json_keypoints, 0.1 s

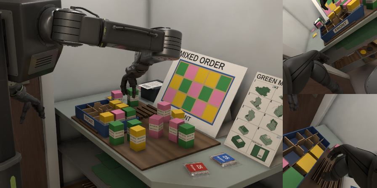R 520 -127 127, -1 -4 -100, 38 93 -4, 44, tips 12 11 104, 20 67 105, 5 67 105, -8 35 53, -18 34 47. L 240 156 53, -8 0 -100, -98 21 8, 81, tips 13 10 103, 18 -89 104, 3 -90 105, -11 -90 102, -24 -88 86. Base. Camera -823 -977 678, 81 48 -33, 51 -86 0
{"right": {"points": [520.8, -121.9, 246.9, 507.5, -156.1, 128.2, 531.6, -96.9, 125.7], "thumb": [12.1, 10.6, 104.5], "index": [20.1, 66.9, 105.3], "middle": [5.4, 67.3, 105.4], "ring": [-8.1, 34.7, 52.7], "little": [-18.2, 34.3, 47.0]}, "left": {"points": [249.4, 155.6, 173.0, 190.8, 166.3, 57.4, 288.9, 145.5, 49.5], "thumb": [12.7, 10.3, 103.3], "index": [17.7, -89.1, 104.2], "middle": [3.3, -89.5, 105.2], "ring": [-10.5, -90.1, 102.1], "little": [-23.6, -87.9, 85.7]}, "base": [0.0, 0.0, 0.000]}

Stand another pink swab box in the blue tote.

{"right": {"points": [551.0, -179.5, 244.1, 539.7, -212.9, 125.0, 560.7, -152.4, 123.2], "thumb": [12.4, 10.4, 104.5], "index": [20.1, 67.2, 105.4], "middle": [5.4, 67.5, 105.4], "ring": [-8.1, 34.7, 54.7], "little": [-18.0, 34.4, 47.3]}, "left": {"points": [249.5, 155.5, 173.0, 191.0, 166.2, 57.3, 289.1, 145.3, 49.5]}, "base": [-0.1, 0.0, 0.000]}
